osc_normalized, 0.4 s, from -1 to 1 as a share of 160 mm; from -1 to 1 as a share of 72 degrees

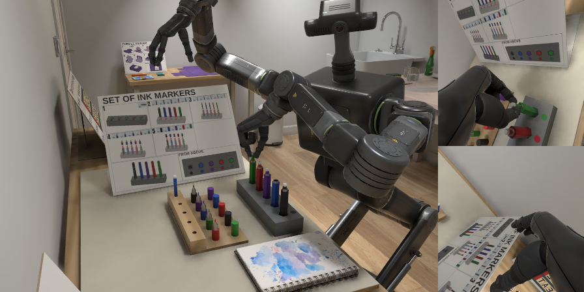R 449 -339 373, 0 0 -100, 100 0 0, 96, tips 15 -12 123, 21 106 124, 4 106 125, -13 107 122, -28 104 102. L 374 -54 140, 1 0 -100, -52 85 0, 0, tips 15 -36 124, 16 -55 125, 7 -45 63, -10 -42 56, -22 -42 51. Base. Camera 1026 709 536, -54 -77 -35, -81 58 -2

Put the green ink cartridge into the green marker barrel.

[0.000, 0.000, 0.000, 0.000, 0.000, 0.000, -1.00, 0.000, 0.000, 0.000, 0.000, 0.000, 0.000, 0.000, 0.000, 0.000, 0.000, 0.000, 0.000, 0.000, 0.000, 0.000, 0.002, 0.001, -0.039, 0.000, 0.000, 0.000, 1.00, 0.000, 0.015, 0.004, -0.002, -0.017, 0.008, 0.000, 0.000, 0.000, 0.000, 0.000, 0.000, 0.000, 0.000, 0.000, 0.000, 0.000, 0.000]
